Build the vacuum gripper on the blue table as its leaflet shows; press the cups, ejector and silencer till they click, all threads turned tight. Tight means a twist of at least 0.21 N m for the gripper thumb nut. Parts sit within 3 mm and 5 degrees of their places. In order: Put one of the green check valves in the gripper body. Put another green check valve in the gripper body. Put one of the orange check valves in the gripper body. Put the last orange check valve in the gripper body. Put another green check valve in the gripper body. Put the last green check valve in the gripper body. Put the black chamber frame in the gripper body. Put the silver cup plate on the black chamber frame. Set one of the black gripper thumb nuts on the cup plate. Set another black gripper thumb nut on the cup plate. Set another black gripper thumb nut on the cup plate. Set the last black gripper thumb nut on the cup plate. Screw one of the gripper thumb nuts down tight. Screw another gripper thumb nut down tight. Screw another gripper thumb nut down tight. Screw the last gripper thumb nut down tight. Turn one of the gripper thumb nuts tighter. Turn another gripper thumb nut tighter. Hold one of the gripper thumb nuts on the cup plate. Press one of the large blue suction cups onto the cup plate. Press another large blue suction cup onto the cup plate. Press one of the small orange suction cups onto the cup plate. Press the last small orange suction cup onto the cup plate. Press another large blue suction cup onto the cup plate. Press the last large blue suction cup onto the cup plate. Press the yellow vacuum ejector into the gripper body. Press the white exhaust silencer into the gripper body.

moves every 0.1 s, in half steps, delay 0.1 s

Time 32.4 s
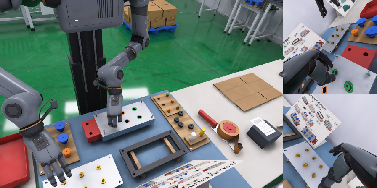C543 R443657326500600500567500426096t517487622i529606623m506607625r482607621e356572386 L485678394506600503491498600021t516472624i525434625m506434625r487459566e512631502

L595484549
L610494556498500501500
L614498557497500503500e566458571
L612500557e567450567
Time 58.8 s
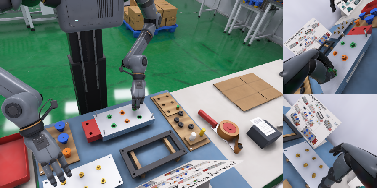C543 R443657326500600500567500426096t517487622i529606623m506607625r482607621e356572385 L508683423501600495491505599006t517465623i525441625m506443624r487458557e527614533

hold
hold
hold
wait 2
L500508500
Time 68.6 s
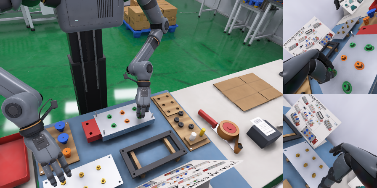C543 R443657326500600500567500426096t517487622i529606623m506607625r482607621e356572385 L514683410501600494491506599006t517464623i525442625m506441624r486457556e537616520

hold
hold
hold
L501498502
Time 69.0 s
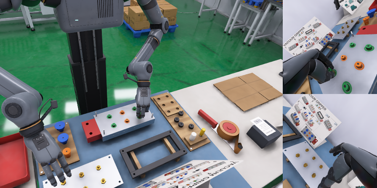C543 R443657326500600500567500426096t517487622i529606623m506607625r482607621e356572385 L514683410501600494491506599006t517464623i524442625m506441624r486457556e537616520

L501490502
L500488500
L500488500
L500490500t502482494
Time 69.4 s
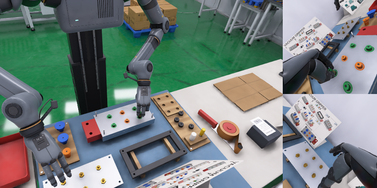C543 R443657326500600500567500426096t517487622i529606623m506607625r482607621e356572386 L514681410501600494491506599006t518464623i524442625m506442624r486457556e538615521

hold
hold
hold
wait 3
L498508500
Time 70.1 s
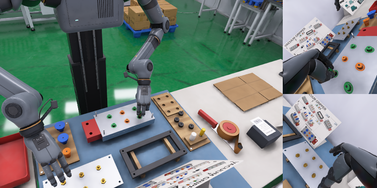C543 R443657326500600500567500426096t517487622i529606623m506607625r482607621e356572386 L514681410501600494491506599006t517464624i524442625m506442624r486457556e538615521

L499514498500500498500
L499514498
L500512500
L500508500
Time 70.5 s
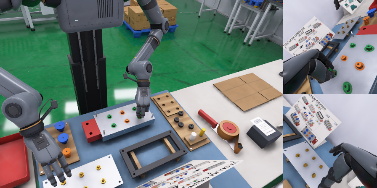C543 R443657326500600500567500426096t517487622i529606623m506607625r482607621e356572386 L514683410502600494491506599006t517464624i524442625m506442624r486457556e537616520

L500504500
hold
hold
hold
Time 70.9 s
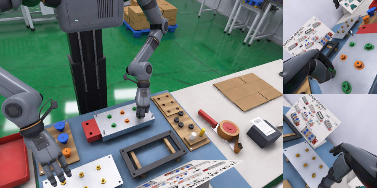C543 R443657326500600500567500426096t517487622i529606623m506607625r482607621e356572386 L514684410502600494491506599006t517464624i524442625m506442624r486457556e537617520

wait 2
L500506500
L500514500
hold
L500504500t501487495i499508497m500506497
Lt500495499i500503499m500502499
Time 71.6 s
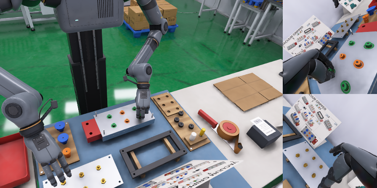C543 R443657326500600500567500426096t517487622i529606623m506607625r482607621e356572386 L514686410502600494491506599006t517464624i524442625m506442624r486457556e536617520

Lt500501500i500499500m500499500
Lt500501500i500499500m500499500
Lt500502500i500498500m500498500
Lt500502500i500498500m500498500
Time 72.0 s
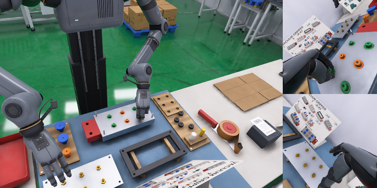C543 R443657326500600500567500426096t517487622i529606623m506607625r482607621e356572386 L514686409502600494491506599009t517466624i525440625m506440625r486457556e536617520

Lt500506500i501494500m500494500r500501502
L500500502t500507500i501494500m500494500r500502505
Lt500507500i500496500m500496500r500503506
Lt500506500m500499500r500502507
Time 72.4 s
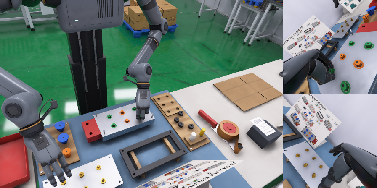C543 R443657326500600500567500426096t517487622i529606623m506607625r482607621e356572386 L514686410502600494491506599020t517471623i525435625m506434625r487458559e536617520

Lm500501500r500501505
Lr500500504
Lt500501500
hold
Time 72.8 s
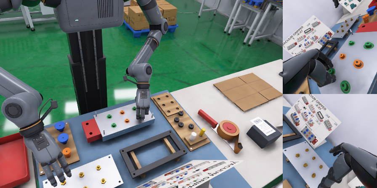C543 R443657326500600500567500426096t517487622i529606623m506607625r482607621e356572386 L514686410502600494491506599024t517474623i525434625m506434625r487460566e536617520

Lt499500500r500500501
L500498500t500499500
L500484500
L501466496t500498500
L507450479500496500500
L517446455500492500500t500502500i500496500m500496500
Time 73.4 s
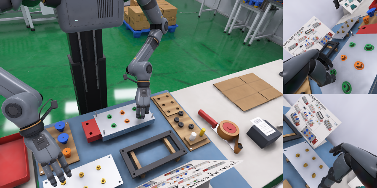C543 R443657326500600500567500426096t517487622i529606623m506607625r482607621e356572385 L514681409502600494491506599022t517473623i525434625m506434625r487460567e538616519

L527462420502486500500t500507500i501492500m500492500e513518427
L534482391504480501500e504528396
L538494373503478503500e493528379
L540498372503478503500e488520376
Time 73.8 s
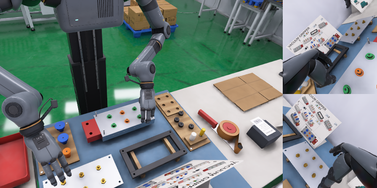C543 R443657326500600500567500426096t517487622i529606623m506607625r482607621e356572386 L520674390502600496479504598035t517479623i526427625m506427625r487460567e539621499

L540500374502478500500e481510377
L539506376502478500500e478500376
L538520381501478502500e471490376
L535536391501480502500e465482385
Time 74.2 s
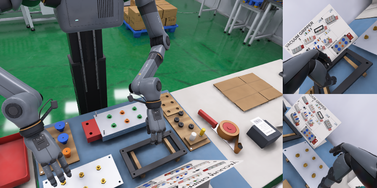C543 R443657326500600500567500426096t517487622i529606623m506607625r482607621e356572386 L529676363500600499463501593037t517480623i526426625m506426625r487460567e534621472

L526550422500486500500e467482414
L514554458499492498500
L507542487
L502524500
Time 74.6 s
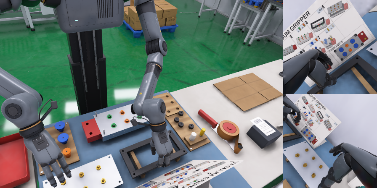C543 R443657325500600500567500426096t517487622i529606623m506607625r482607621e356572386 L533686348500600501455499589037t517480623i526426625m506426625r487460567e528618458

L501512504498500500500
L501506502
hold
hold
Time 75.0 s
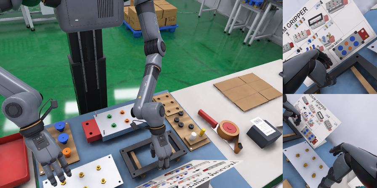C543 R443657326500600500567500426096t517487622i529606623m506607625r482607621e356572385 L534688349500600500455500589037t517480623i526426625m506426625r487460567e528619458

hold
hold
hold
hold
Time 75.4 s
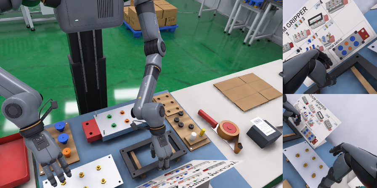C543 R443657326500600500567500426096t517487622i529606623m506607625r482607621e356572385 L534688349500600500455500589037t517480623i526426625m506426625r487460567e528619458

L500514500
L500526500502500500500
L500530502
L500528502500498500500t500497500i500504500m500503500
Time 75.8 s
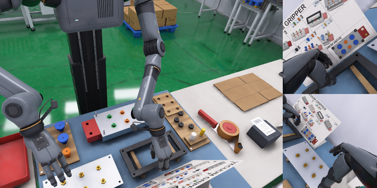C543 R443657326500600500567500426096t517487622i529606623m506607625r482607621e356572385 L534692349500600501455499589037t517480623i526426625m506426625r487460567e526619457

L501520502500498500500t500495500i499506500m500505500
Li499506500m500505500
L500502500t500496500i499506499m500505500
Lt500497500i499506499m500505500
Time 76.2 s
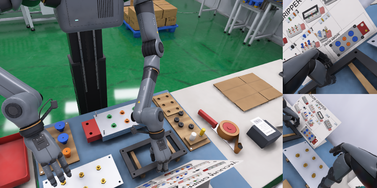C543 R443657326500600500567500426096t517487622i529606623m506607625r482607621e356572386 L534695349500600501454499589027t517475623i525432625m506431625r487460567e525619456

Lt500497500i499506500m500505500
Lt500497500i500499500m500505500
Lt500501500i500498500m500505500
Lt501492498i500505498m500504498r500500499
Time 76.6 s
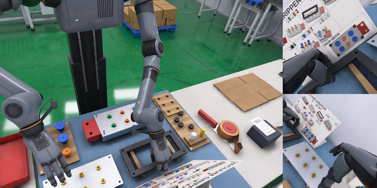C543 R443657326500600500567500426096t517487622i529606623m506607625r482607621e356572386 L534695349500600501454499589022t517474624i525435625m506436625r487460567e525619456

Lt503474491i499515496m500512494r500500497
Lt505458481i498523492m500519490
Lt506456478i498522491m500521489r500500497
Li498523491m500522489r500500497
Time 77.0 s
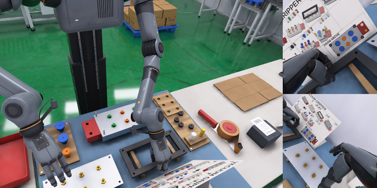C543 R443657326500600500567500426096t517487622i529606623m506607625r482607621e356572386 L534695349500600501454499589017t516471623i525438624m506437624r487460564e525619456

Lt507456477i498523490r500500497
Lr500500497
L500496500r500500497
L500482500
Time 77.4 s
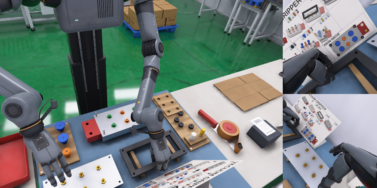C543 R443657326500600500567500426096t517487622i529606623m506607625r482607621e356572386 L534695349500600501454499589017t516471623i525437624m506437624r487460561e525619456

L500462502t507457477i498524490r500499497
L497434505
L491412512
L471416534502500500500e525508541
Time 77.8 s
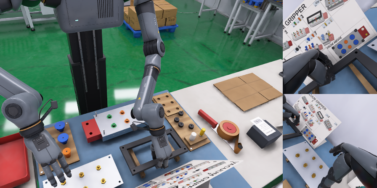C543 R443657326500600500567500426096t517487622i529606623m506607625r482607621e356572385 L533685350500600500454500589017t516471623i525438624m506437624r487459557e529620461

L452436559504500501500i498523490r500499499
L435464575504500499500
L428484582504500499500
L425496585506500499500
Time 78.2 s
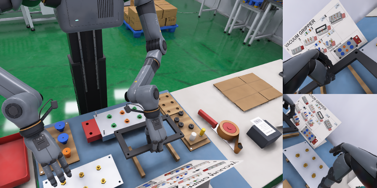C543 R443657326500600500567500426096t517487622i529606623m506607625r482607621e356572385 L523674362500600501454499589017t516471623i525438624m506437624r487458556e529624474

L425498585e484518560
L424500587504500499500e484514560
L429500584504500499500
L438502574506502499500
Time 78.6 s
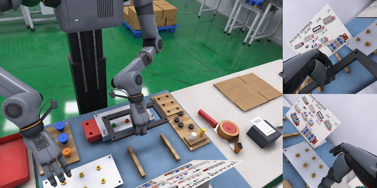C543 R443657326500600500567500426096t517487622i529606623m506607625r482607621e356571385 L507673381501600503454498589017t516471623i525438624m506437624r486458556e525628488

L450502556
L467502535
L483504519
L494504507
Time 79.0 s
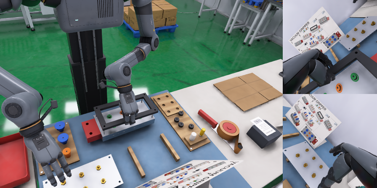C543 R443657326500600500567500426096t517487622i529606623m506607625r482607621e356571385 L498674391502600505455496589017t516471623i525438624m506437624r486458556e522629494

hold
L498500501502500500500
hold
hold
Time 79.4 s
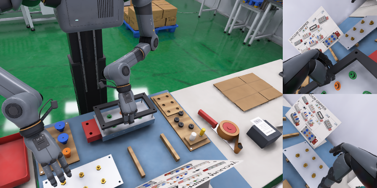C543 R443657326500600500567500426096t517487622i529606623m506607625r482607621e356572385 L497674392501600506455496589017t516471623i525438624m506437624r486458556e522629494

L500498500
hold
hold
L502508500500498502500
L502516499499496504500
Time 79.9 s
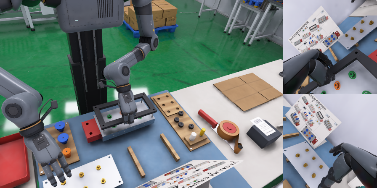C543 R443657326500600500567500426096t517487622i529606623m506607625r482607621e356572386 L497675392501600505454496589017t516471623i525438624m506437624r486458556e522629494

L502520500
L500520500
L500526500500500500500
L500530500t508456477r500499500
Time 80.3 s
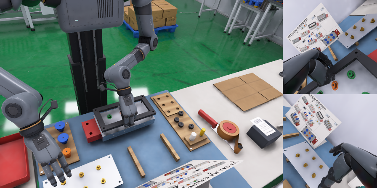C543 R443657326500600500567500426096t517487622i529606623m506607625r482607621e356572386 L498680392500600505453496588017t516471623i525438624m506437624r486458556e521629495

L500530500e502500499
L500526502e505500497
L500516502
L500506500500500500500t506465485i499518493m500516492
